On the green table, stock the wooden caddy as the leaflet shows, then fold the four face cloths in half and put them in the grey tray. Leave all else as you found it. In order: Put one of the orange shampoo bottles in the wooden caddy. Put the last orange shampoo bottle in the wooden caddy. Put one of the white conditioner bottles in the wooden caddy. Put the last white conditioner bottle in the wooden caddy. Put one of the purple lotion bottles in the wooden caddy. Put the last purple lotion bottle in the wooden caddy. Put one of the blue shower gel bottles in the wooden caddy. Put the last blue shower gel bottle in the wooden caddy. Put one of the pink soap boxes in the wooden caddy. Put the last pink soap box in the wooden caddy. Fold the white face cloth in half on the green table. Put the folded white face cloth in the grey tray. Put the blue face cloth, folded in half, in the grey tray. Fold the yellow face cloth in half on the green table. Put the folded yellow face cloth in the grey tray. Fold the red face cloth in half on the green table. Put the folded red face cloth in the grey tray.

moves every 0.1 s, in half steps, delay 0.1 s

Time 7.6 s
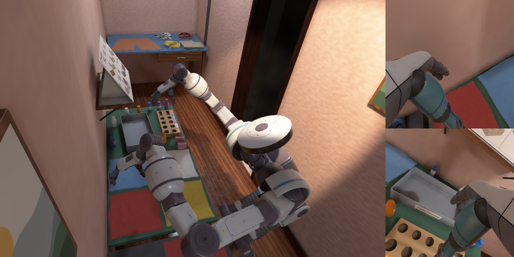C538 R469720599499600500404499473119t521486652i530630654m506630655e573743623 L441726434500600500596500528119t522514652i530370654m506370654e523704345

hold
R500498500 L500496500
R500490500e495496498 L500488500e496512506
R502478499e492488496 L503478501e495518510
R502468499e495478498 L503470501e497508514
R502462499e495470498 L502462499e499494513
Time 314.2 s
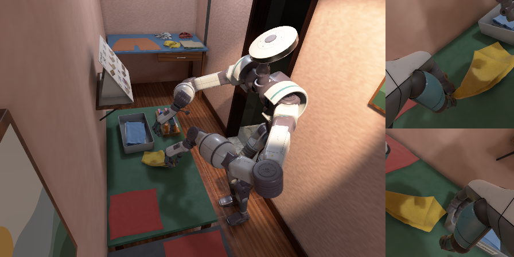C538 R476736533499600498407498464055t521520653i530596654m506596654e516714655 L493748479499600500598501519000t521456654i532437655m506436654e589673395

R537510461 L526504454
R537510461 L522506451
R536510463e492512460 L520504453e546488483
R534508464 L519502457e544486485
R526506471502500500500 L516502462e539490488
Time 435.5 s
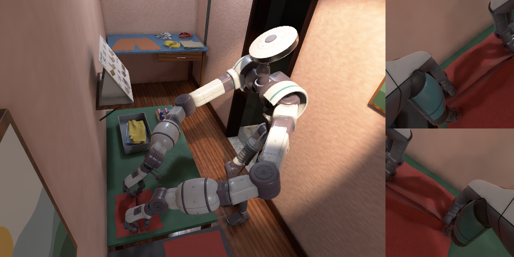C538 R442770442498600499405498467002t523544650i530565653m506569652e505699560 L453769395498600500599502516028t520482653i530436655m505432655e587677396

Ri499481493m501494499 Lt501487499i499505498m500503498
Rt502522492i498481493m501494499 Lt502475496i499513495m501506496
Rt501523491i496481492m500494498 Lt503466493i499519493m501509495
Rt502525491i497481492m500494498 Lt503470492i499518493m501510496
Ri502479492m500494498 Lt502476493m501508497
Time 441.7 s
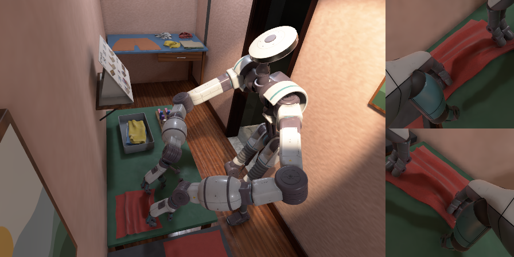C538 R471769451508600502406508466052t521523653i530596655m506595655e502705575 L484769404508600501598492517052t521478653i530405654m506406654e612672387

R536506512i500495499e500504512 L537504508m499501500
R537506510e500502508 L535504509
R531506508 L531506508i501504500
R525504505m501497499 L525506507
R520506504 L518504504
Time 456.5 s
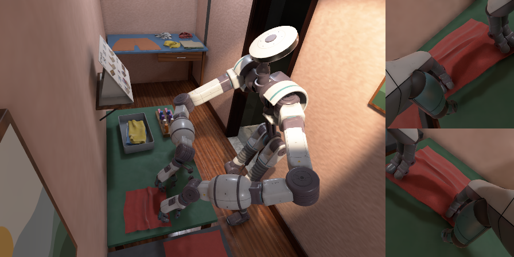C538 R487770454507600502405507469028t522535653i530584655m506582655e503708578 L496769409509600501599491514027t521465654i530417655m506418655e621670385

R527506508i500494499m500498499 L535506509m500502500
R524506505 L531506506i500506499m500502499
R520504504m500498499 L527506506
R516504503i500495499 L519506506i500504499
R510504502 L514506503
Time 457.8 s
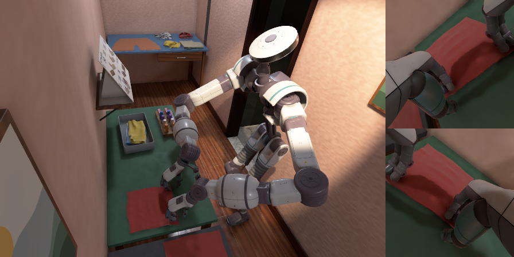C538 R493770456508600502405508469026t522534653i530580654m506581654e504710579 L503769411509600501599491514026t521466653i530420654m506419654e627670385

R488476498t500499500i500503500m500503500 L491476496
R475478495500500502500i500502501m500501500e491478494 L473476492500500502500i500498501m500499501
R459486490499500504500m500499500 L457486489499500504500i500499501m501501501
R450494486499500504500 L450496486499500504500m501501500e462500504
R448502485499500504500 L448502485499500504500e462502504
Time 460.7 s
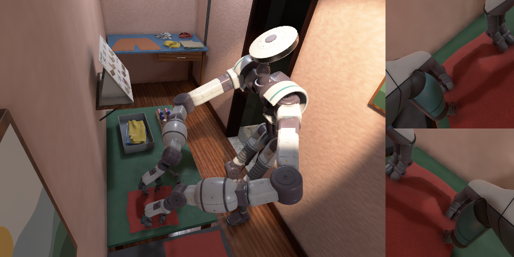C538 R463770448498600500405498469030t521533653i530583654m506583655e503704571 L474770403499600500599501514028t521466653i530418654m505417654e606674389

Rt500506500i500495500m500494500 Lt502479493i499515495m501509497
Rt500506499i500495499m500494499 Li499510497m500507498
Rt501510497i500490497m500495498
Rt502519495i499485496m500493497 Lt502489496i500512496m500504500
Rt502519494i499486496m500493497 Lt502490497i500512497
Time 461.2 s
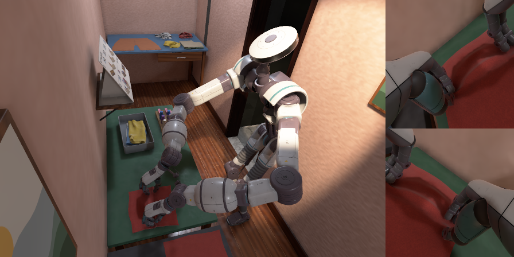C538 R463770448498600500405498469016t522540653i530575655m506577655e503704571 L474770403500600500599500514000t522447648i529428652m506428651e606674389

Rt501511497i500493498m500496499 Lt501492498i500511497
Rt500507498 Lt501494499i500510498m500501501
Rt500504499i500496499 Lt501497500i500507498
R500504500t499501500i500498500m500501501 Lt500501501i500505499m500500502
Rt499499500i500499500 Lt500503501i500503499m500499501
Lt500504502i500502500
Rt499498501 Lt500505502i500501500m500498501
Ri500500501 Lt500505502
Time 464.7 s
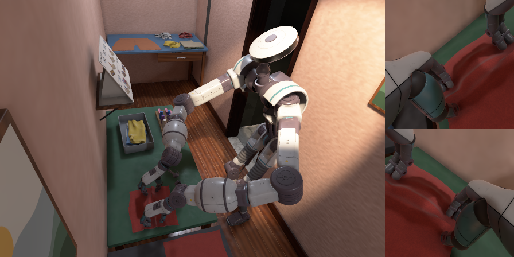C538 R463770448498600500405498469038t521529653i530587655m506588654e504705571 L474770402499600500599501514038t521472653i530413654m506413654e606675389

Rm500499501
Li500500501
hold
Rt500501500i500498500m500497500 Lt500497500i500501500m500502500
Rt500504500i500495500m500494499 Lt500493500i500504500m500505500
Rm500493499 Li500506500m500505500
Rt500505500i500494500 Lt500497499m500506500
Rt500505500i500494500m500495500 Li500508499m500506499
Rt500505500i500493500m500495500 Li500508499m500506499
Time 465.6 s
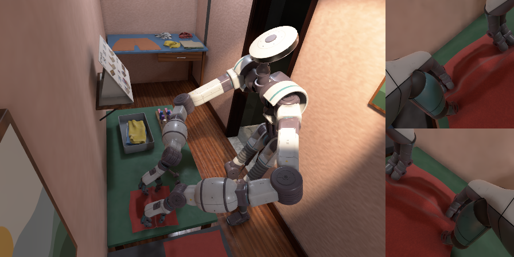C538 R463770448498600500405498469032t521531653i530584655m506582654e503705571 L474770402499600500599501514031t521468654i530416655m506417655e606675389

Rt500506500i500492499m500495500 Li500508499m500506499
Rt500506500i500491499m500494500 Li500501500m500506500
Rt500504499i500492499m500494499 Lm500505500
Rt500502499i500493499m500494499 Lm500506500
Ri500494499m500494499 Li500503499m500502499
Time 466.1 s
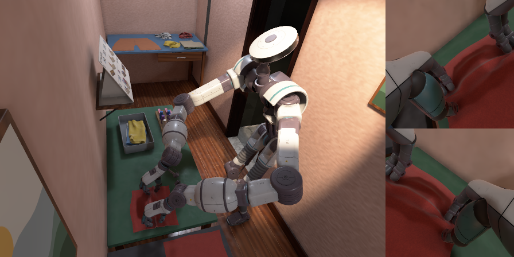C538 R464770448498600500405498469021t521534654i529575655m506575655e503705571 L474770403499600500599501514027t521469653i530420655m505423655e606675389

Ri500494500m500495500 Lt501488498i500510498m501505498
Ri500495500m500495500 Lt502477494i500517495m501508496
Ri500494500m500495500 L502508500t503471491i499520493m501510496
Ri500492499m500494500 Lt502478493i499515495m500509497
Ri500491499m500494500
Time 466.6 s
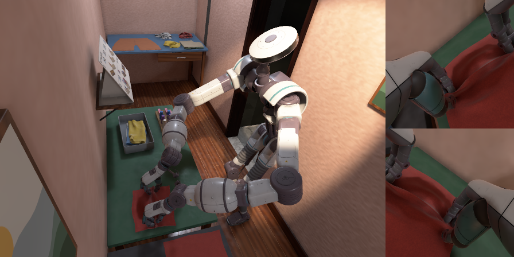C538 R463770448498600500405498469014t521533653i530569656m505568655e503705571 L474770403500600500599501514001t522453650i529431652m506432652e606675389

Rm500494499 Lt502483493i500513495m500505498
Rt501510498i500493497m501497498 Lt503481493i500515494m501507498
Rt502521495i499487495m501494496 Li500516494
Rt503532490i499482492m501491495 Lt503480493
Rt503532489i499484492m501491496 Li500517494m500507498
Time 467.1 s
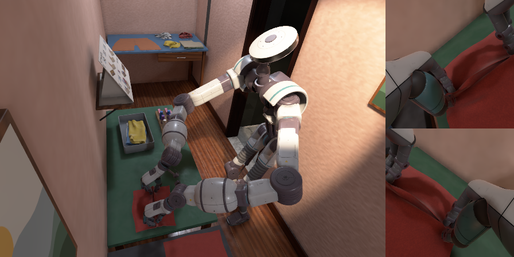C538 R463770448498600500405498469004t521536653i529558653m506562653e503705571 L474770403500600500599500514000t522453651i529432653m507434652e606675389

Ri500483492 Lt502479492
Rt503532489m500495498 Lt502478492i499517493m500508497
Lt502477491i499518493m500508497
Rm500494497
Rt504531489 Lt503476491
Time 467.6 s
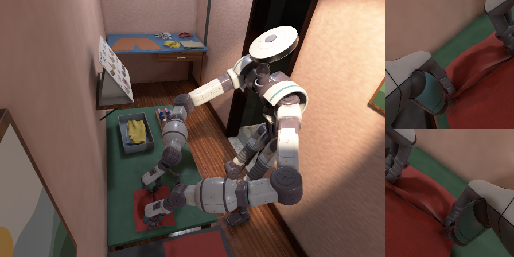C538 R464770448498600500405498469000t521539653i528560654m506557652e504705571 L474770403500600500599501514000t522453651i530433654m506436653e606675389

Li499518492m501508496
Rm501494498 Li498519492
Lt502475490m501508496
Rt504531489
hold
R498506502500500500500
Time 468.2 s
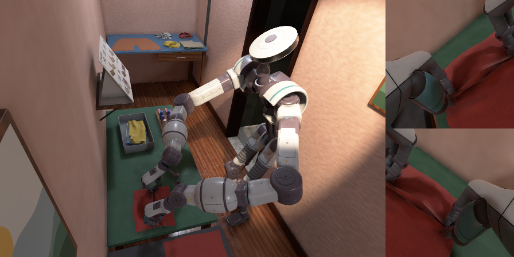C538 R464770448498600500405498469000t521539653i528560654m505557652e503705571 L474770403499600500599501514000t521453652i528433654m506437653e606675389

R498504502 L500504498
R496502501 L500502498
R496496501 L500496498m500508496e498492500
R498490502 L500490498e500488498
R498484500t504531489 L500484498
R502482500e494486501 L500482500t504474490i501520492
R500476500t504531489 L498476500
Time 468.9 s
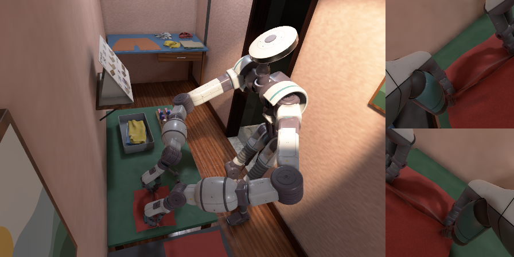C538 R463768448498600500405498469000t521540653i528561654m505557653e502703572 L474768403500600500599500514000t521453652i528433654m505438653e606673388

R500478500 L500478500
R502482498 L502482500i501521491m502509496
R500482498 L500484500t504473489
R500488500 L500488500
R500494500 L500494500
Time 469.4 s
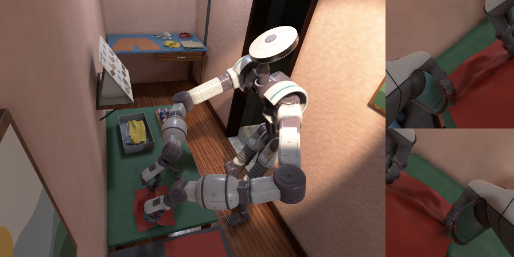C538 R463762447498600500405498469000t521540653i528561654m505557653e502701572 L474762403500600500599500514000t522454652i530434655m506438654e607671388

hold
hold
hold
hold
R500496500 L500496500
R500492500 L500492500
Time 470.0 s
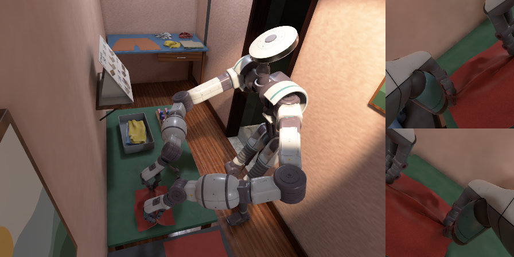C538 R463761447498600500405498469000t521540653i528561654m505557653e501701572 L474761403500600500599500514000t522454652i530434655m506438654e607671388

R500484500 L500484500
R502478500 L502476502
R500466500 L502466502
R500458500e489476502 L500458500500498500500
R500452500e489472502 L500452500
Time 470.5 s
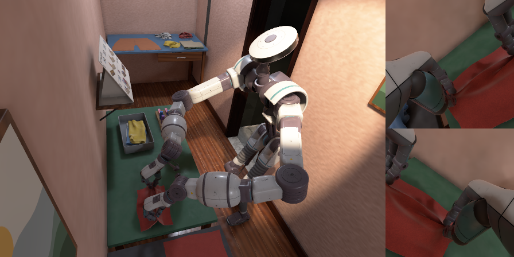C538 R463756447498600499405498469000t521540653i528561654m505557653e501699572 L474756403500600500599500514000t522454652i530434655m506438654e609669387

R502450500e489474502 L502450502
R502448500500498500500e491474502 L500448500
R500446502e491474504 L502448502
R498446508e490474508 L500446508
R501452515e489478512 L501450515500498500500
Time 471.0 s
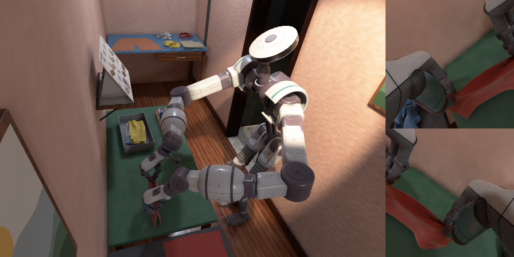C538 R464741448498600499405498468000t521540653i528561654m505557653e497690573 L475740403500600500599500515000t522454652i530434655m506438654e612663386

R500450520500498498500 L502452521
R499454526 L503454527500498500500
R500460529500498500500 L504462529
R498466528500498500500 L502466529500498498500e498484500
R499472522 L501472523
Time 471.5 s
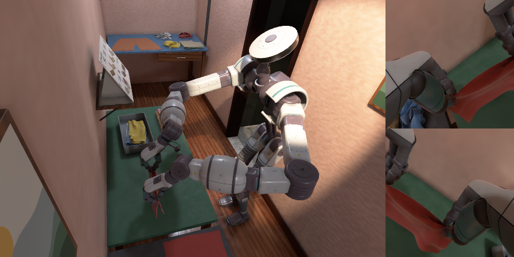C538 R464729453498600499406498467000t521540653i528561654m505557653e495687579 L475730409499600500599501516000t522454652i530434655m506438654e612661386

R498478518 L502478519
R500486512502498500500 L501486513
R501492506 L501492506500498500500
L500498502
R500500500500500498500 L500500500500500500500
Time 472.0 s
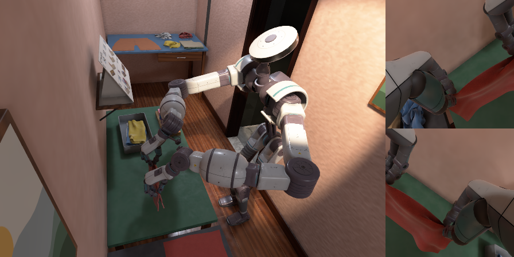C538 R464724458498600499406498465000t521540653i528561654m505557653e493684583 L476724414500600500598500518000t522454652i530434655m506438654e612659386

hold
hold
hold
hold
hold
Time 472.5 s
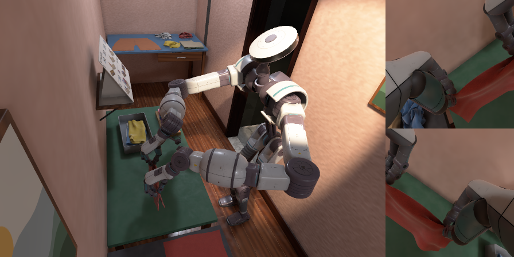C538 R464724458499600500406499466000t521540653i528561654m505557653e493684583 L476724414500600500598500518000t522454652i530434655m506438654e612659386

hold
hold
hold
hold
hold
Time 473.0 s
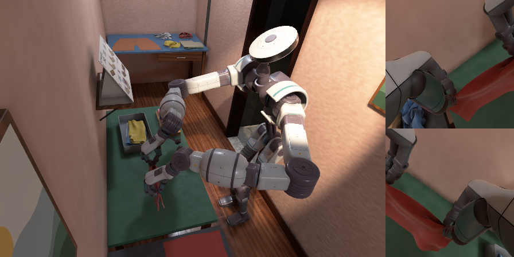C538 R464724458499600500406499466000t521540653i528561654m505557653e493684583 L476724414500600500598500518000t522454652i530434655m506438654e612659386

hold
hold
hold
hold
hold
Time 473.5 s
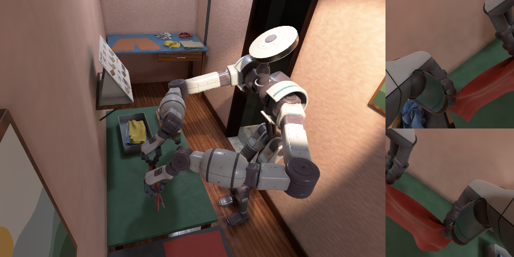C538 R464724458499600500406499465000t521540653i528561654m505557653e493684583 L476724414500600500598500518000t522454652i530434655m506438654e612659386

hold
hold
hold
hold
hold
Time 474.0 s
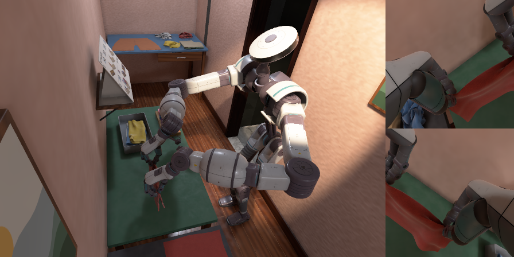C538 R464724458499600500406499466000t521540653i528561654m505557653e493684583 L476724414500600500598500518000t522454652i530434655m506438654e612659386

hold
hold
R499500506 L499500506
R498500512 L500500512
R498500522e495496524 L498500522
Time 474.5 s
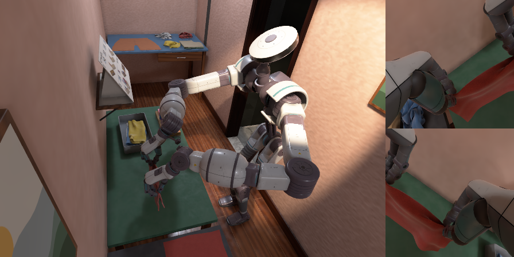C538 R464724459499600500406499465000t521540653i528561654m505557653e493684583 L476724414500600500598500518000t522454652i530434655m506438654e612659386

R497500532e493496533 L497498532
R495498544e493500545 L497498546500498500500
R493498556500498500500e494504558 L497498556
R492498568e496502571 L494498568
R492500578500498500500e496502579 L494498576500498500500
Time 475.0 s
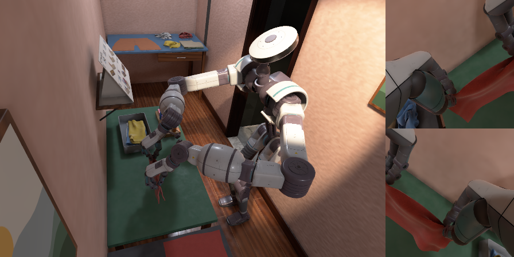C538 R462724470498600499406498465000t521540653i528561654m505557653e492684593 L475724426500600500598500519000t522454652i530434655m506438654e608659387

R491500584e499504584 L495500585
R488500587500498498500e503502586 L492500586
R486496587e507498587 L490498588500498500500
R486500587500498498500e509498588 L490500586
R487500585e511496586 L488500587
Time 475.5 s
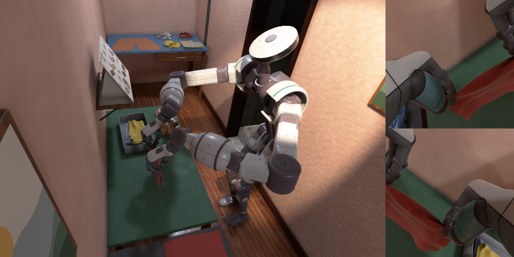C538 R460724493498600499407498463000t521540653i528561654m505557653e492685616 L473724449500600500598500520000t522454652i530434655m506438654e597659390

R484500587500498498500e515496585 L486498587500498500500
R480500586e518494583 L484498587
R478502585500498500500e520494582 L482500586
R476500585500498500500e522494580 L480502586
R474498585e525490579 L478500585500498500500e432498541
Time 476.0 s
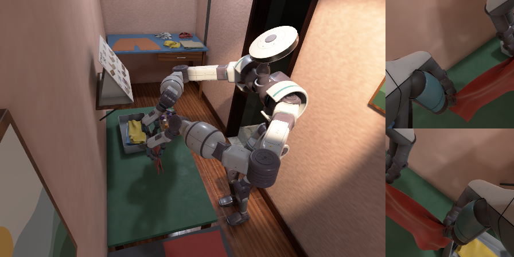C538 R455724516498600499408498461000t521540653i528561654m505557653e496684639 L469724472500600500598500521000t522454652i530434655m506438654e581661397

R476500585500498498500 L478500585e431498545
R474500585 L478500585e433502547
R474500585 L478502585500498500500e435504550
R474502585500498500500 L479502583e434504554
R474500585 L476498585500498502500e435502556
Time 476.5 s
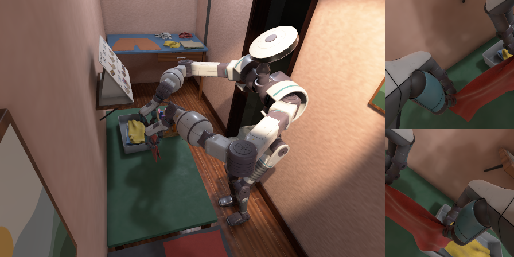C538 R448724539498600499408498460000t521540653i528561654m505557653e504681659 L462724496500600500597500523000t522454652i530434655m506438654e563661409

R476502585 L478500585e436504560
R474498585500498500500 L476498585e440504561
R474500585 L478500585500498500500e444504564
R475502583 L478502585e445504566
R475500583500498500500 L476500585e447502569
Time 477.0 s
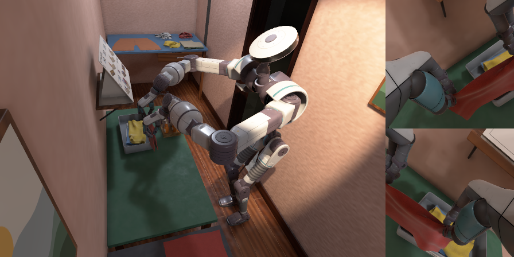C538 R441724562498600499409498459000t521540653i528561654m505557653e514677677 L456724519500600500597500525000t522454652i530434655m506437654e546662426

R474504585 L477502583e449504569
R471502582 L475502583500498502500e452504572
R467506573498498500500 L470506576e459506571
R462512564 L466512566500498500500e464508568
R459518553500498500500 L463518552500498500500e469512559
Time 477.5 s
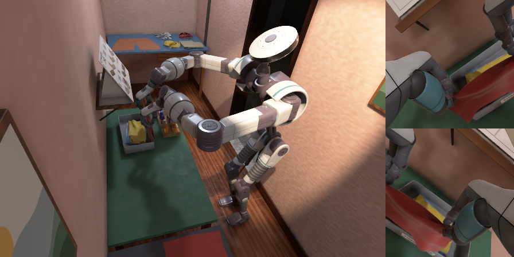C538 R433725584499600499410498457000t521540653i528561654m505557653e524674689 L449725540500600500597500526000t522454652i530434655m506437654e533663445

R457518540 L463520541e475514552
R461518529 L467518532500498502500e483512543
R471518523 L472520525e486512536
R481520514500498500500 L480522516502498502500e491512523
R487522505 L488522508
